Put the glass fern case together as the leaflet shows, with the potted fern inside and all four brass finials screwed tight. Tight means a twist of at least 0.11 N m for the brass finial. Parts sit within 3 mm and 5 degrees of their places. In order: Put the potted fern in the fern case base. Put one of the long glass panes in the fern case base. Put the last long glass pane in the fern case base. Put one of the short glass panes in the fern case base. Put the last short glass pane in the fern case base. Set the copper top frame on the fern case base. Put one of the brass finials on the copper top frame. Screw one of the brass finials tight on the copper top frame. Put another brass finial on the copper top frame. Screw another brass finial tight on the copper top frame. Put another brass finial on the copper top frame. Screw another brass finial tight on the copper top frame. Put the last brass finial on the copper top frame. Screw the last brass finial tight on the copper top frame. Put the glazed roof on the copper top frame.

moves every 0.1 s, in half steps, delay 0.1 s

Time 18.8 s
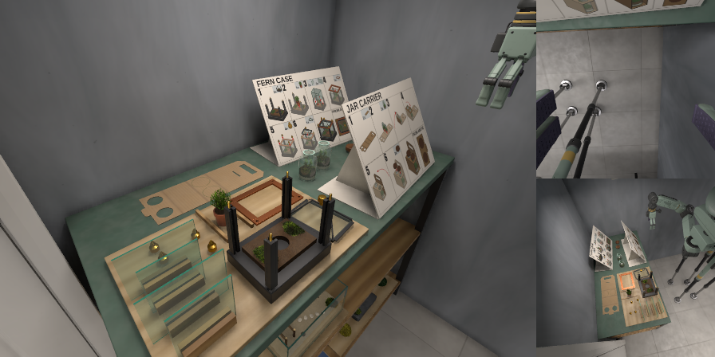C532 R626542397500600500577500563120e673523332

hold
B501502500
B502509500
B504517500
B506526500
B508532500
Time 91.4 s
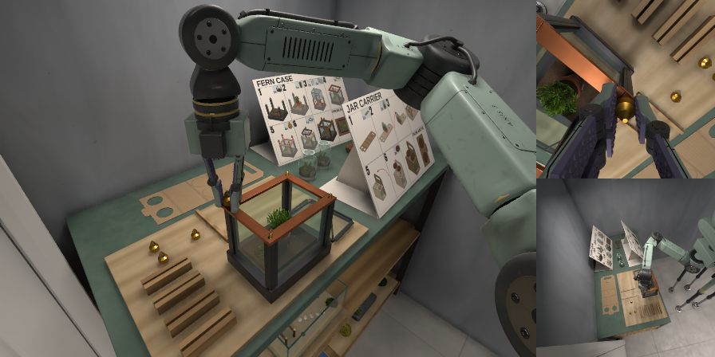C532 R478566340500600500402500520017e564519361

R500500500500620500500e498504502
R500500500500622500500
R500500500500620500500e500502502
R502500500500620500500e500506502
R502500500500622500500e500506502
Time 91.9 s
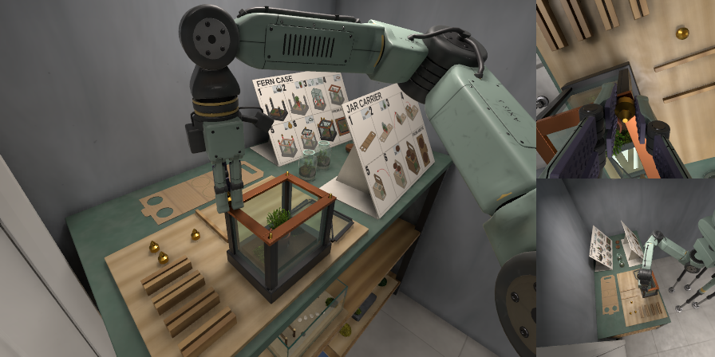C532 R478566340500600500471500596017e564518361

R502500500500622500500e500504502
R502500500500620500500e502498500
R502500498500620500500e500504502
R502500498500620500500
R502500498500622500500e502500500
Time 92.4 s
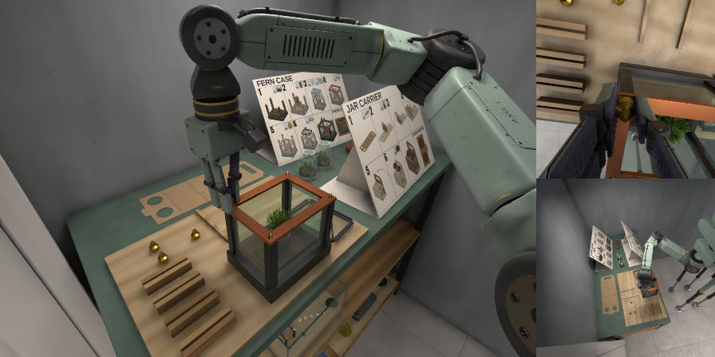C532 R478566340500600500579500561017e565518361

R502500498500618500500e502502500
R500500498500620500500e500504502
R500500498500620500500e498504502
R500500498500620500500e504500501
R500500498500614502500
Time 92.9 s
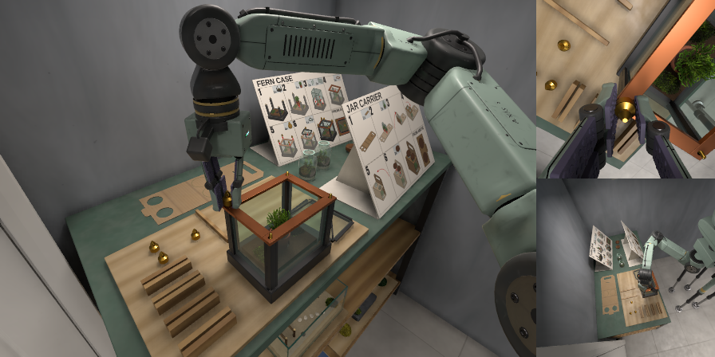C532 R478566340500600500591500459017e564518361

R500500498500592502500
R500500498500568500500
R500500498500538500500
hold
hold
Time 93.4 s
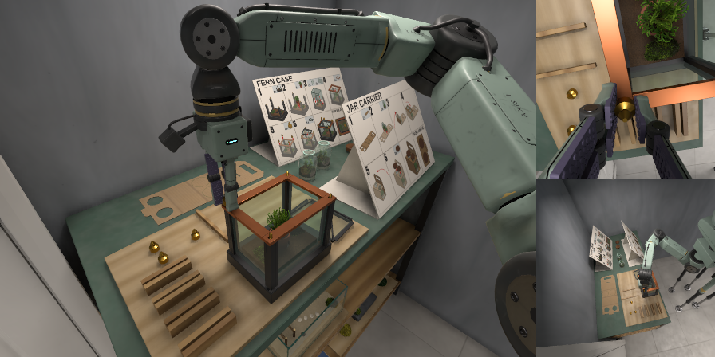C532 R478566340500600500550500413017e566514359

hold
R500500498500498502510
R500500498500498502509
hold
hold
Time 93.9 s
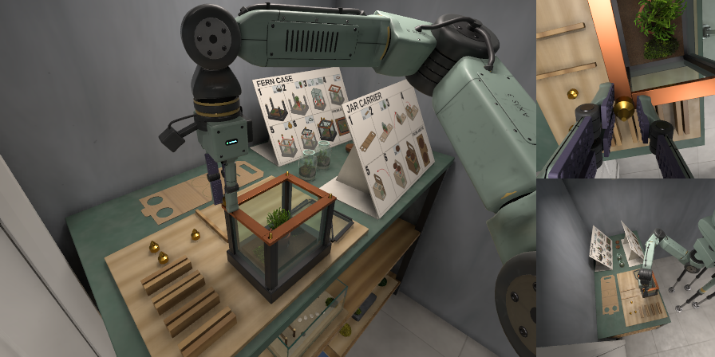C532 R478566340500600500550500414026e566514359

R500502502500488500500
R500502502500468500500
R500502502500438500500e494524511
R500502500500408500500
R500502500500388500500e487546519
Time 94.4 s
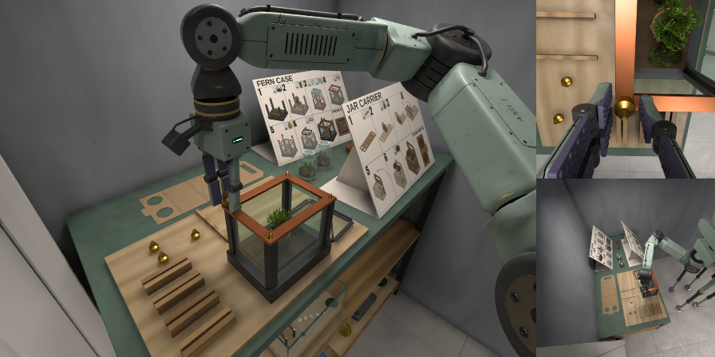C532 R478566340500600500574500433026e565517360

R500502502500380500500
R500502502500380500500e484540513
R500502502502380500500e493516505
R498502502502380500500e494506501
R500502500500380500500e498498498
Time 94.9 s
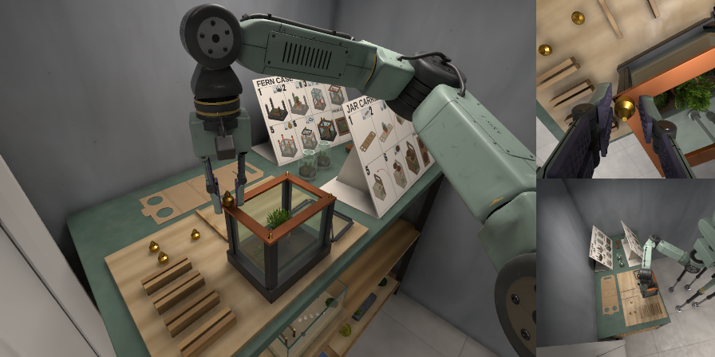C532 R478566340500600500594500534026e563527364

R500502500500378500500e498502500
R498502500500380500500e500498500
R498502500500378500500e498502500
R498502500500380500500e500496498
R498502500500378500500e498502500
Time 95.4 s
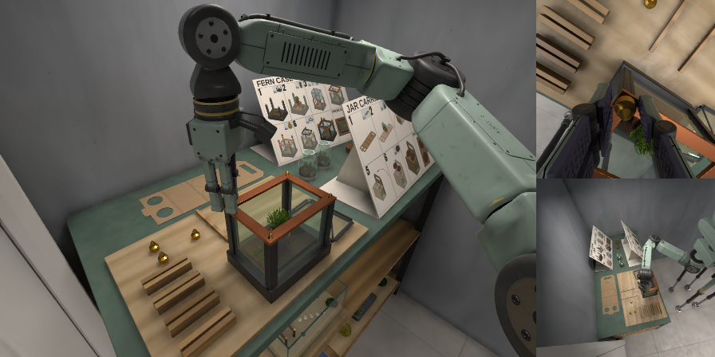C532 R478566340500600500513500599026e562527364

R498502500500382500500e500498500
R500502500500380500500e500504502
R502502500500380500500e498506502
R500502500500382500500e500506502
R500502500500378500500e500502500
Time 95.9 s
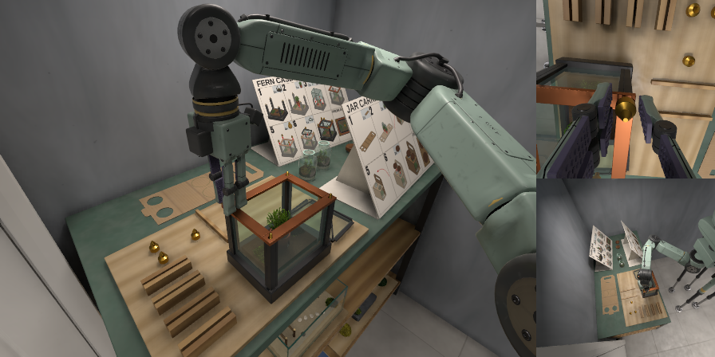C532 R478566340500600500413500549026e562527364

R500502500500380500500e502498500
R500502500500380500500e502498500
R500502500500396502500e502494498
R500502500500420502500
R500502502500452500474e498506502
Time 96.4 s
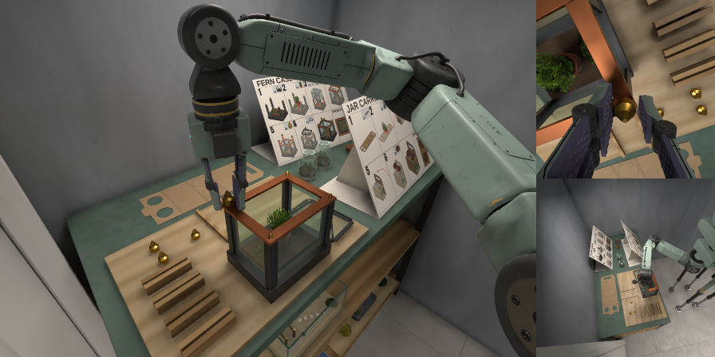C532 R478566340500600500407500462026e562527364

R498502500500478500500
R498502500500494500500
hold
hold
hold
